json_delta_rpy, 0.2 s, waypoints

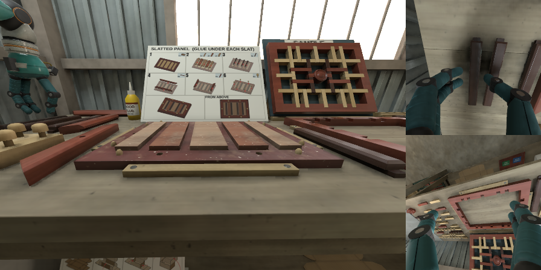R 370 -371 202, 29 -17 -94, 2 98 -17, 126, tips 0 -75 146, 12 74 147, -12 74 147. L 468 611 49, -1 3 -100, 25 -97 -3, 37, tips 0 27 146, 12 -27 147, -12 -27 147. Base. Head 14 17. Camera 181 23 94, 93 23 -30, 25 -97 0

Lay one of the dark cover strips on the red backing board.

{"right": {"position": {"x": 0.2, "y": 0.5, "z": 0.3}, "rotation": {"roll": 0.3, "pitch": 0.0, "yaw": 0.0}, "index": {"index_x": 0.0, "index_y": -0.1, "index_z": 0.0}, "middle": {"middle_x": 0.0, "middle_y": -0.1, "middle_z": 0.0}}, "left": {"position": {"x": 0.6, "y": -1.3, "z": -24.4}, "rotation": {"roll": -0.5, "pitch": -0.3, "yaw": 0.3}, "grip": 0.20, "thumb": {"thumb_x": 0.0, "thumb_y": -7.5, "thumb_z": -1.7}, "index": {"index_x": 0.0, "index_y": 5.0, "index_z": -1.0}, "middle": {"middle_x": 0.0, "middle_y": 5.0, "middle_z": -1.0}}, "base": {"forward": 0.1, "left": 0.0, "turn_left": 0.0}, "head": {"pan": 0.4, "tilt": -0.1}}
